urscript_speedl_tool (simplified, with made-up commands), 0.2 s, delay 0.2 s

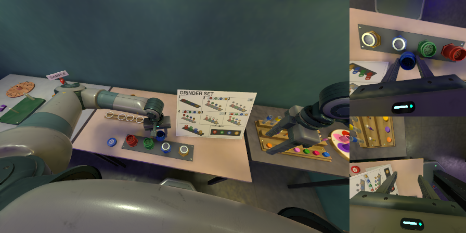R 402 465 190, 0 100 0, -38 0 -93, 74. L -86 634 304, 0 100 0, -99 0 -12, 55. Base. Head 10 55. Camera 1517, 0 82 57, 100 0 0

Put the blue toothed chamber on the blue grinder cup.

right: speedl(in_tool([0.002, 0.000, 0.000, 0.00, 0.00, 0.00]), a=5)
right: rq_move(107)
left: speedl(in_tool([0.075, 0.000, 0.027, 0.03, 0.03, -1.23]), a=5)
left: rq_move(157)
set_base([0.000, 0.000, 0.00])
set_head([0.00, 0.00])
